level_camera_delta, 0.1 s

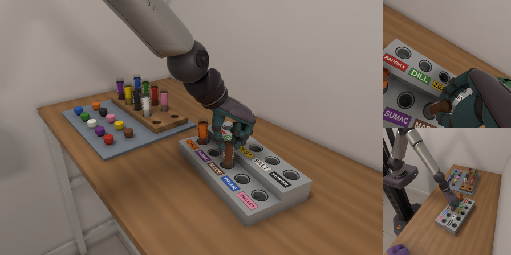R 95 341 546, 0 100 0, 93 0 37, 18, tips 15 28 124, 24 60 125, 7 61 125, -10 43 56, -22 42 51. Base. Camera 435, 1 48 88, 100 -2 0

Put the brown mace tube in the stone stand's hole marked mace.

R501506500500500500485t503523493i498488496m499489495r500500500l501499501
